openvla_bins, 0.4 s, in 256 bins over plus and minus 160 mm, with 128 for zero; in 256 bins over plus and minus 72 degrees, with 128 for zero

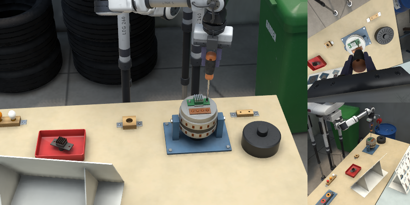R 175 -125 1542, 0 74 67, 99 10 -11, 31. Base. Camera 1261, 0 -74 -67

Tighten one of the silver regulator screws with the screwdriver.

126 127 129 128 166 162 51 128 128 128
